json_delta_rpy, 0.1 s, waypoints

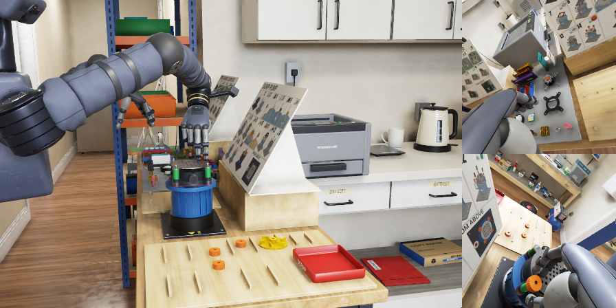R 528 -56 193, -2 -4 -100, -55 -84 4, 34, tips 14 22 124, 24 71 125, 6 71 125, -10 40 66, -21 39 59. L 471 305 240, 0 0 -100, -100 0 0, 96, tips 15 12 123, 21 -106 124, 4 -106 125, -13 -107 122, -28 -104 102. Base. Camera -62 -1149 446, 52 83 -20, 85 -53 -1

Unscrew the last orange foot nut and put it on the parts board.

{"right": {"position": {"x": -0.5, "y": -1.3, "z": 0.6}, "rotation": {"roll": 0.0, "pitch": 0.5, "yaw": 0.9}, "thumb": {"thumb_x": 0.1, "thumb_y": 0.1, "thumb_z": 0.0}, "index": {"index_x": 0.0, "index_y": 0.1, "index_z": 0.0}, "middle": {"middle_x": 0.0, "middle_y": 0.1, "middle_z": 0.0}, "ring": {"ring_x": -0.1, "ring_y": 0.8, "ring_z": -1.1}, "little": {"little_x": 0.3, "little_y": 0.3, "little_z": -0.8}}, "left": {"position": {"x": 0.6, "y": -1.2, "z": -0.6}}, "base": {"forward": 0.0, "left": 0.2, "turn_left": 0.0}}
